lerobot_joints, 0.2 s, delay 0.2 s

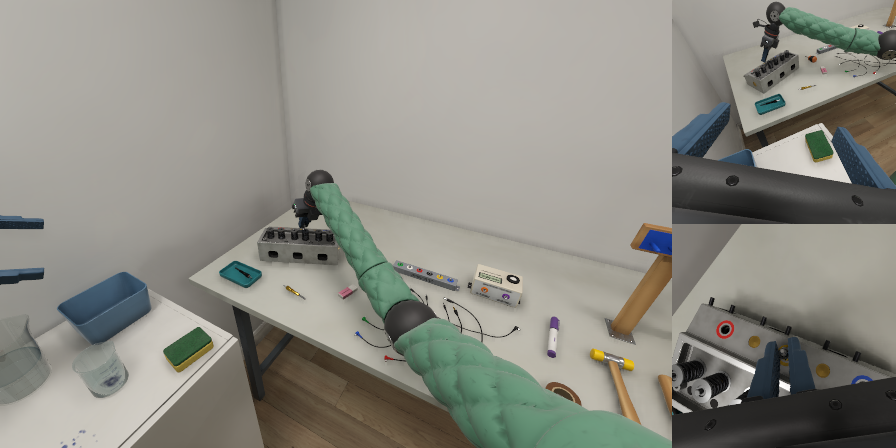R joints 55 4 -20 60 27 -85 3, 1088 -95 86, 39 24 -89, 27 -95 -14, 11. L joints 15 65 5 116 -67 61 -58, 687 417 328, 45 -81 -39, -88 -33 -33, 110. Torso joints 672. Camera 152 -13 636, 84 -18 -51, -21 -98 1
{"right_j1.pos": 55.5, "right_j2.pos": 4.2, "right_j3.pos": -19.8, "right_j4.pos": 60.0, "right_j5.pos": 27.2, "right_j6.pos": -84.9, "right_j7.pos": 3.3, "right_grip.pos": 10, "left_j1.pos": 14.5, "left_j2.pos": 64.7, "left_j3.pos": 4.7, "left_j4.pos": 116.2, "left_j5.pos": -67.0, "left_j6.pos": 61.5, "left_j7.pos": -57.8, "left_grip.pos": 100, "t1.pos": 672.4}

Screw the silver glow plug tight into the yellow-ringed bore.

{"right_j1.pos": 56.0, "right_j2.pos": 2.5, "right_j3.pos": -21.8, "right_j4.pos": 59.9, "right_j5.pos": 16.3, "right_j6.pos": -87.6, "right_j7.pos": 20.6, "right_grip.pos": 0, "left_j1.pos": 14.6, "left_j2.pos": 64.7, "left_j3.pos": 4.7, "left_j4.pos": 116.3, "left_j5.pos": -67.0, "left_j6.pos": 61.5, "left_j7.pos": -57.8, "left_grip.pos": 100, "t1.pos": 672.5}
